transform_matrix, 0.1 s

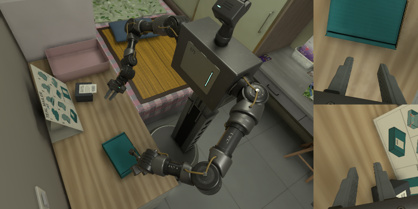R 451 -331 148, 69 7 -72, 71 -26 65, 26. L 516 155 136, 0 -21 -98, -100 -1 0, 40. Base. Camera 750 399 1227, -41 -40 -82, -82 56 14
right matrix: 0.142 0.711 0.689 0.451 0.963 -0.260 0.071 -0.331 0.230 0.653 -0.722 0.148; gripper: 0.026
left matrix: 0.010 -1.000 0.005 0.516 -0.978 -0.011 -0.207 0.155 0.207 -0.002 -0.978 0.136; gripper: 0.040
base: 0.000 0.000 0.000

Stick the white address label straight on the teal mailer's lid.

right matrix: 0.213 0.608 0.765 0.433 0.966 -0.251 -0.070 -0.388 0.149 0.753 -0.640 0.145
left matrix: 0.010 -1.000 0.006 0.517 -0.979 -0.011 -0.205 0.155 0.205 -0.003 -0.979 0.136
